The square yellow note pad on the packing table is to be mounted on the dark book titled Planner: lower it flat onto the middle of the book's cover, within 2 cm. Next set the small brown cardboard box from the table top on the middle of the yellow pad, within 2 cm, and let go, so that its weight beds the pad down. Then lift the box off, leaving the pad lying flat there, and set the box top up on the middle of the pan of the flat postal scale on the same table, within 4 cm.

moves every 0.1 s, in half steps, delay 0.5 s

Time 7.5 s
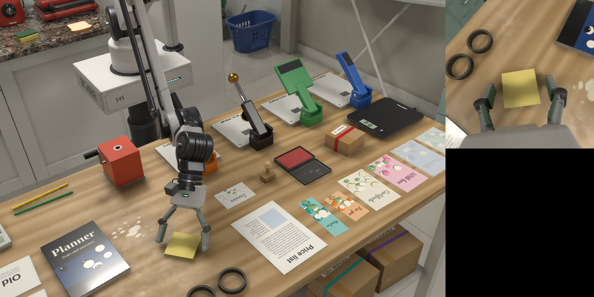C536 R459714447484580443403499526104e434588569

hold
R500494500
R500482500
R491464498500502500500
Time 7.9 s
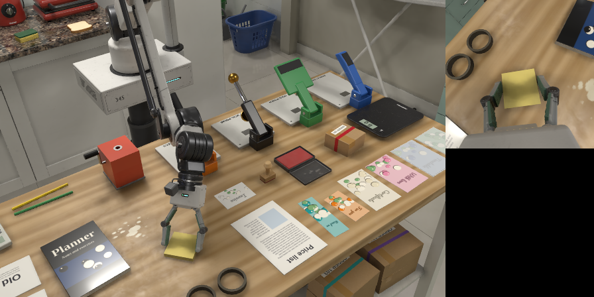C536 R459714447484580443403499526074e434588569

R475446497500506500500
R447438493500514500500
R416442490500524500500
R388454486500532500500
R374470485498538500500
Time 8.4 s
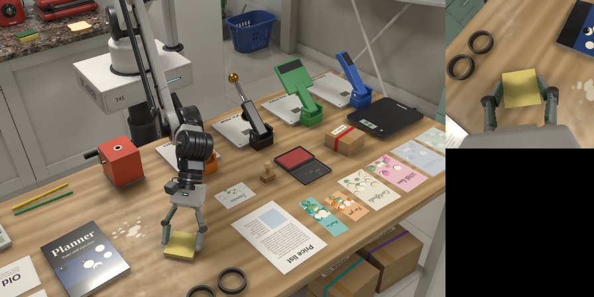C536 R459712446484580443403499526074e433586570

R367482485498540500500
R367492485498540500500
R365500483500540500500
R365506483500540500500
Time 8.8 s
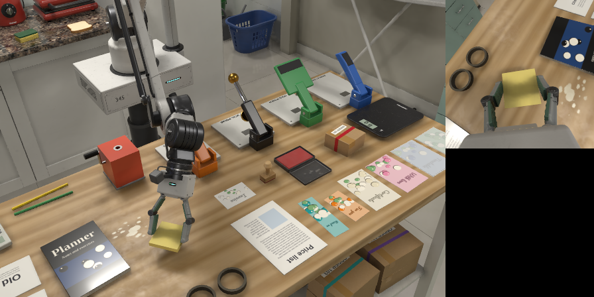C536 R446702445477581445407499537074e428580572

R374510485500538500500
R384516487500534500500
R405522488500528500500
R428530491500522500500
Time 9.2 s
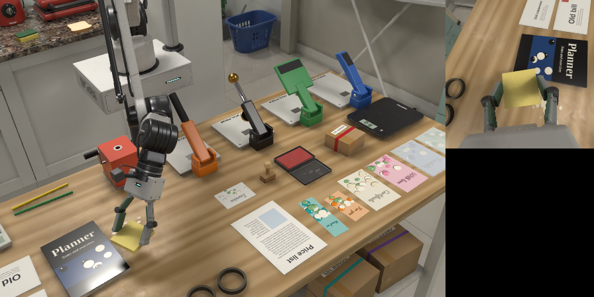C536 R424700442465580451418500558074e420580570

R454532494500514500500
R475532497500508500500
R490524500
hold
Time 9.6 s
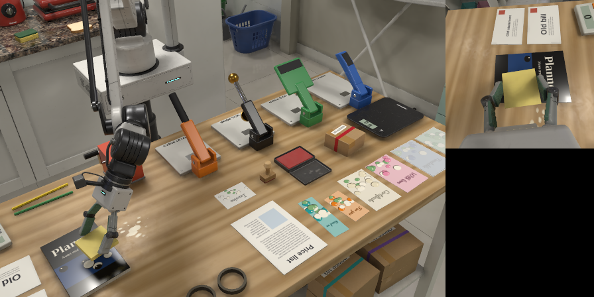C536 R403703439456581460432500573074e413584565

hold
hold
hold
R500502500
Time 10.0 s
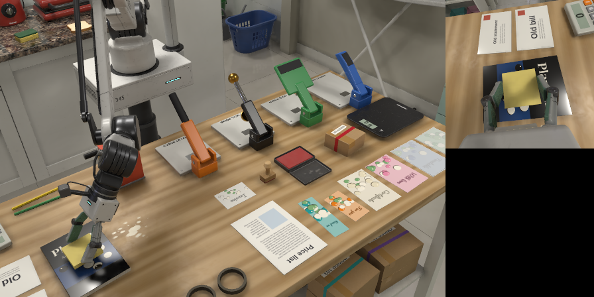C536 R397708439454580463437500578074e411589562

R500506500
R500510502
R500512502500500502500
R500512502
R500512500
R500512500
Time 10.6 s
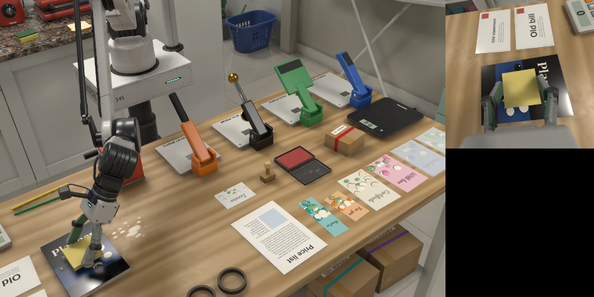C536 R397709439454581463437500578074e411589562

R500512500
R500512500498502500500
R500500500500500500500
hold
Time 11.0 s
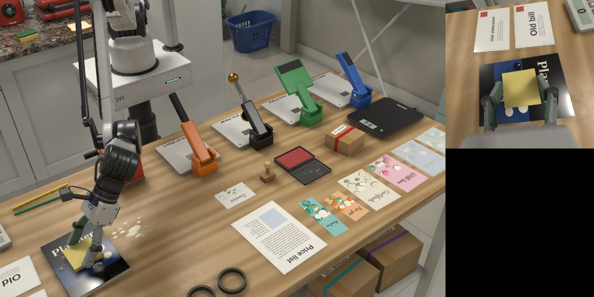C536 R397711439453580463437499578074e412590561

R500498500502500500500
hold
hold
hold
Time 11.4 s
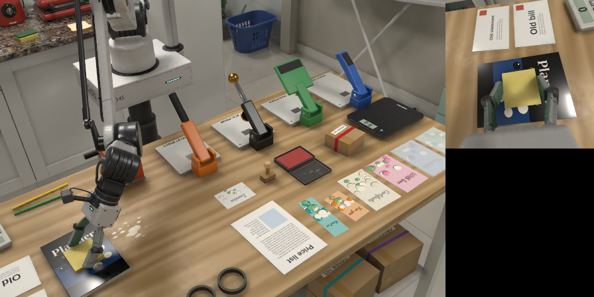C536 R397712439453580462437500578074e412591561

R500500500498500500522
hold
hold
hold
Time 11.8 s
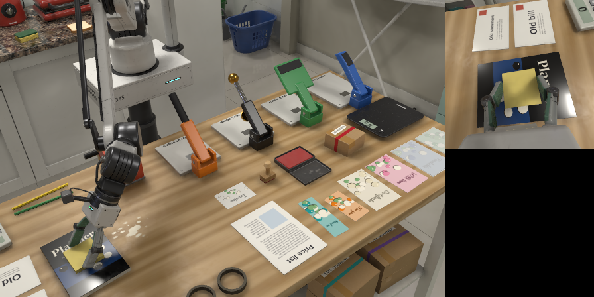C536 R397711439453580463437499578074e412591561

hold
hold
hold
hold
R502476502500500500522
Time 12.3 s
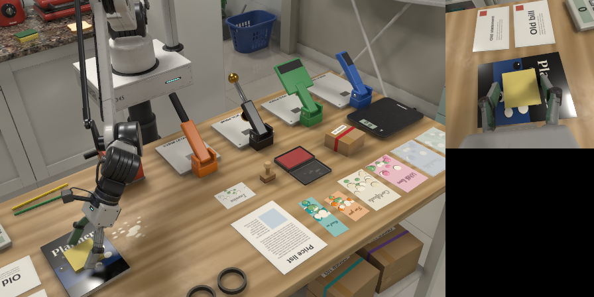C536 R397711439453580462437500578096e412591561

R505448503
R523418513500496500500
R545404525502490500500
R573414541502484500500
R592434553502478500500
R608458562500474498500
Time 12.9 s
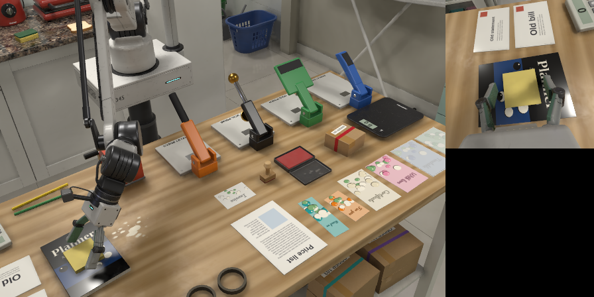C536 R398708439453580462437500578106e412589562

R615476564500472498500
R618488568502472500500
R618496568502472500500
R618500568502472500500
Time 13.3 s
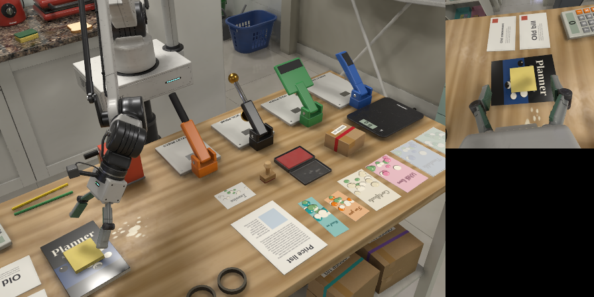C536 R408693445456580460431499573118e415576572

R618500568502470498500
R618500568502470498500
R618500568502470500500
R618500568502470500500
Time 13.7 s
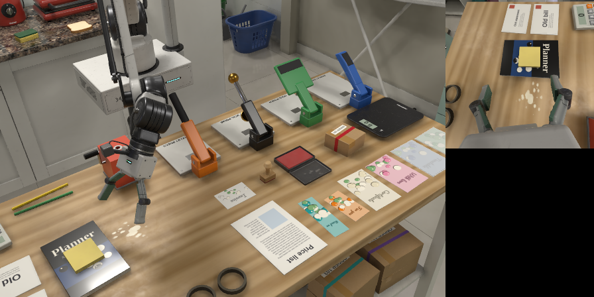C536 R428690457464581453420499560118e421568581

R620500567504468499500
R620500567503468497500
R618500568502468498500
R618500568502468500500
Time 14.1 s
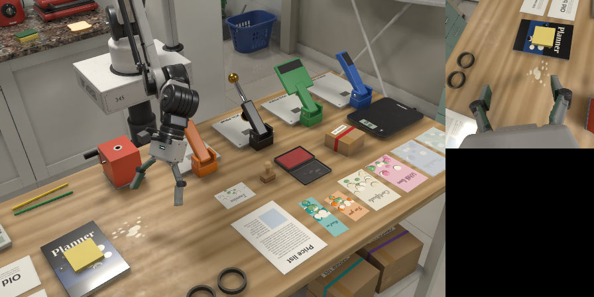C536 R448690468473581448411500545118e427564588

R618500568502468500500
R620498567502468500500
R618498568502468500500
R618500568502468500500
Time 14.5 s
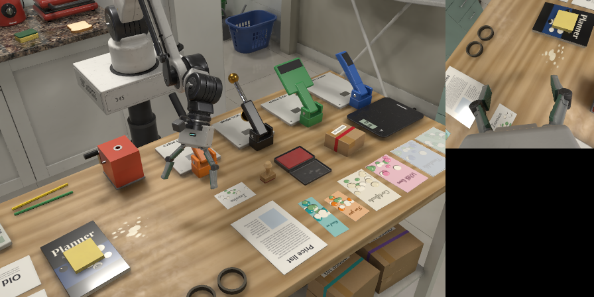C536 R468690480483582445404499528118e433561595

R618502570504468499500
R618500570503468497500
R620500569502468498500
R620500569502468498500
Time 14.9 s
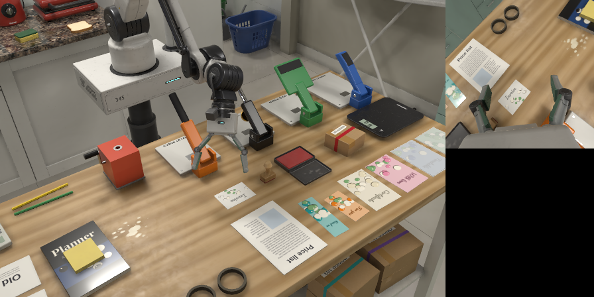C536 R489690492494582443400499509118e439559601

R620500567502468500500
R618500568502468500500
R618500570502468500500
R618500570502468500500
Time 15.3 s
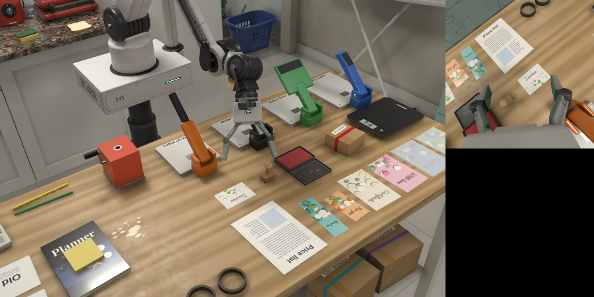C536 R509690504505583444400499490118e445559606

R618500570502470500500
R618500570502470500500
R618500570502470500500
R618500570502470500500
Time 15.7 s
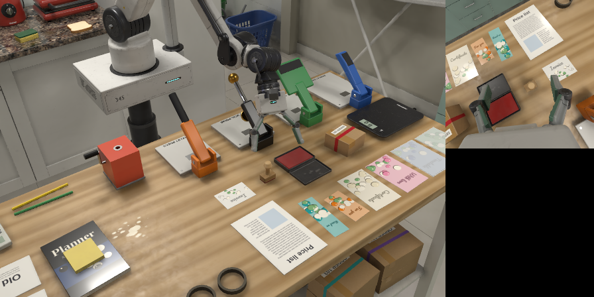C536 R529690516515583447404499472118e451560610

R618502570502470500500
R618506570502470500500
R616514568502472500500
R604526561502474500500
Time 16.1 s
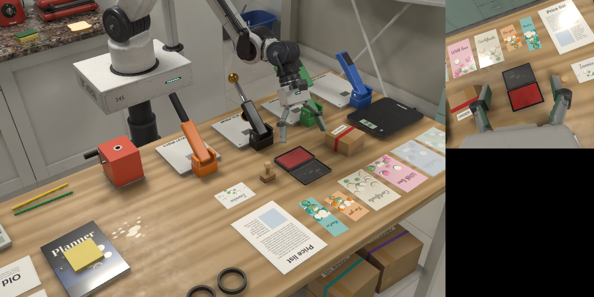C536 R550690528524584451411499455118e458562614

R588536552502478498500
R559544534
R533546519502492498500
R514534509
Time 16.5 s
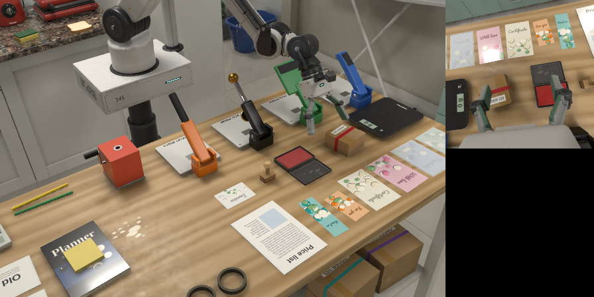C536 R570691540531584457420499440118e465566617

hold
hold
hold
hold
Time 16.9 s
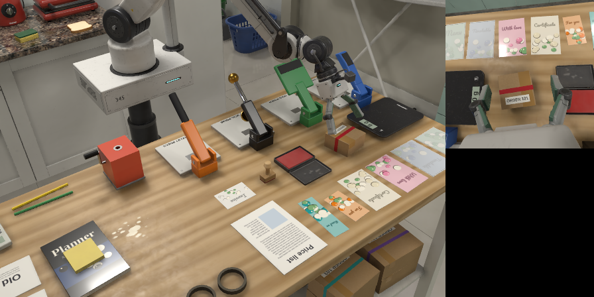C536 R582698547536584460426500433118e472573618

hold
R500504500
R500508500
R502512500500500502500
R502514500
R502514500
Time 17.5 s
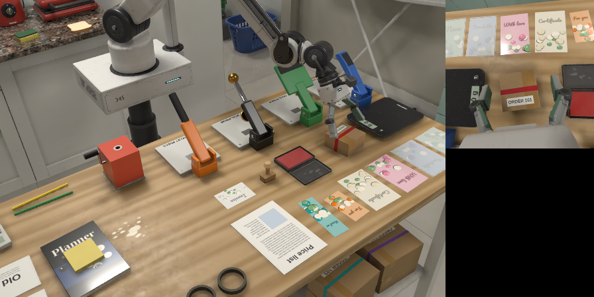C536 R583700548537584461426501432118e473574617

R502514502
R502512502
R502512502
R502512500
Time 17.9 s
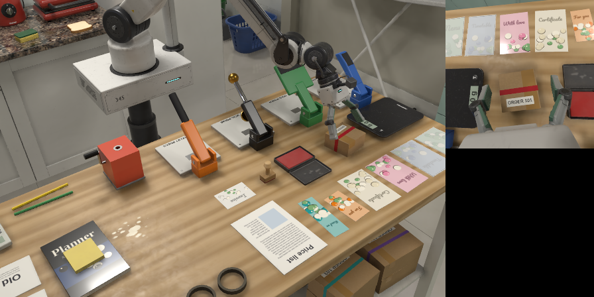C536 R583702548536585461426500432118e474575617

R502514500498500500500
R502514500
R502514500
R500512500
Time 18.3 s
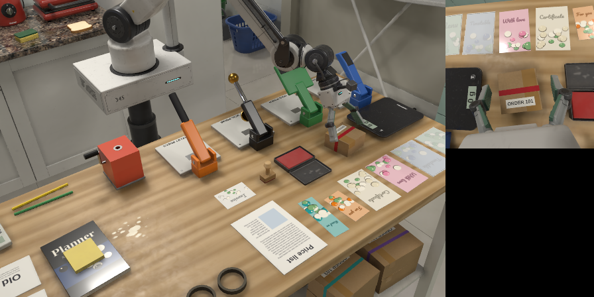C536 R583704548536585461426500432118e475577617

R500512502
R502512502
R502514502
R502514500
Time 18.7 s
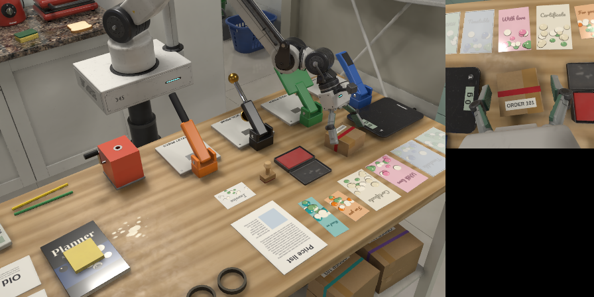C536 R583706548536585460426499432118e477578616

R502514500
R502512500
R502512500
hold
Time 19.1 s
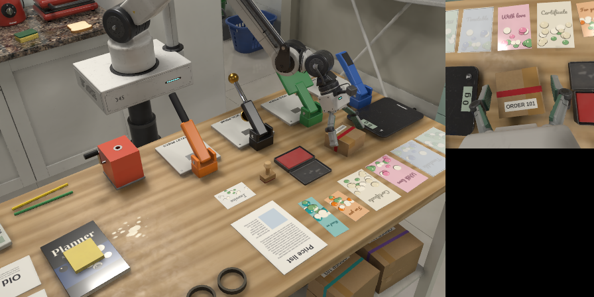C536 R584708548536585460426499432118e478580616

hold
hold
hold
R500500500500500500471
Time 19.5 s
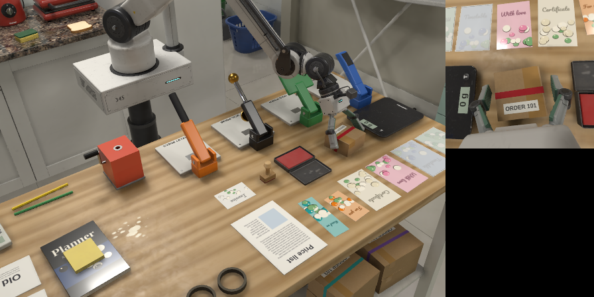C536 R584711548536585460426499432118e479581615

hold
hold
hold
hold
hold
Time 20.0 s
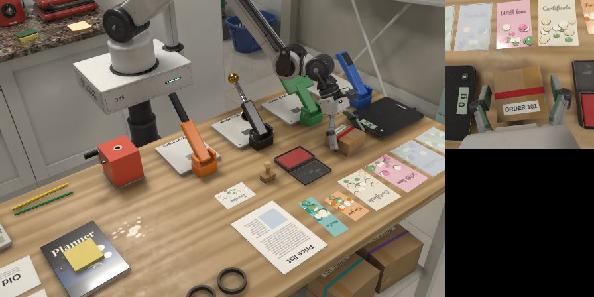C536 R584711548536585460426499432118e479581615

R500494500
R500482500
R498460500
R496434499500502500500
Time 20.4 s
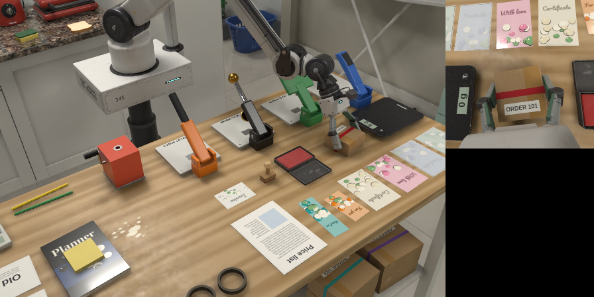C536 R584711548536585460426500432091e479581615

R483410489500504500500
R462396478500506500500
R436398463500510500500
R415414449500516500500
